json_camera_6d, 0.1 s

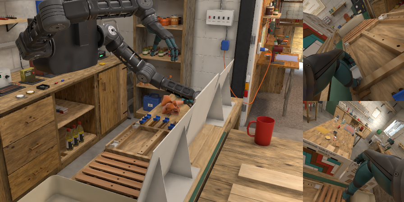R 51 -190 1282, -2 93 35, 81 22 -54, 96, tips 15 -12 123, 21 106 124, 4 106 125, -13 107 122. L 207 191 1759, -6 96 27, 43 -22 88, 43, tips 15 -16 124, 24 -75 125, 6 -75 125, -10 -43 56. Base. Camera 866, 2 -93 -35
{"right": {"position": [0.051, -0.190, 1.282], "rotation": [0.581, -0.280, 0.764, 0.813, 0.219, -0.539], "gripper": 0.096, "thumb": [0.015, -0.012, 0.123], "index": [0.021, 0.106, 0.124], "middle": [0.004, 0.106, 0.125], "ring": [-0.013, 0.107, 0.122]}, "left": {"position": [0.207, 0.191, 1.759], "rotation": [-0.901, -0.168, 0.400, 0.430, -0.218, 0.876], "gripper": 0.043, "thumb": [0.015, -0.016, 0.124], "index": [0.024, -0.075, 0.125], "middle": [0.006, -0.075, 0.125], "ring": [-0.010, -0.043, 0.056]}, "base": [0.000, 0.000, 0.000]}

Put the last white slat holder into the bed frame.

{"right": {"position": [0.051, -0.190, 1.282], "rotation": [0.582, -0.280, 0.764, 0.813, 0.219, -0.539], "gripper": 0.096, "thumb": [0.015, -0.012, 0.123], "index": [0.021, 0.106, 0.124], "middle": [0.004, 0.106, 0.125], "ring": [-0.013, 0.107, 0.122]}, "left": {"position": [0.207, 0.190, 1.758], "rotation": [-0.901, -0.168, 0.400, 0.429, -0.219, 0.876], "gripper": 0.048, "thumb": [0.016, -0.014, 0.124], "index": [0.024, -0.078, 0.125], "middle": [0.006, -0.078, 0.125], "ring": [-0.010, -0.043, 0.056]}, "base": [0.000, 0.000, 0.000]}
